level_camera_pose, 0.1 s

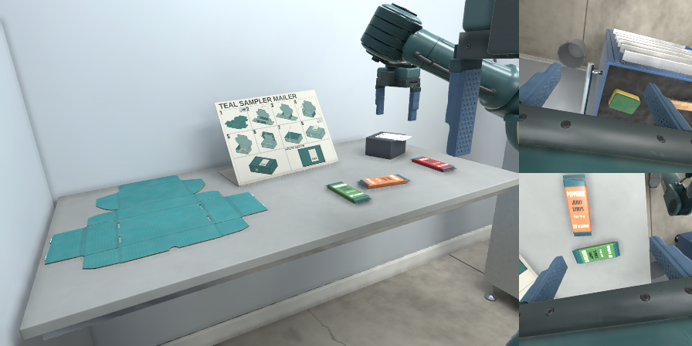R 361 184 958, 0 100 0, 39 0 -92, 110. L 200 89 253, 0 100 0, 39 0 -92, 110. Base. Camera 421, -2 33 94, 100 7 0
R590546490500600500539500408110 L550522313500600500539500408110 B500500500

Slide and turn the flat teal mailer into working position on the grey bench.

L550522314500600500539500408110 B529480444
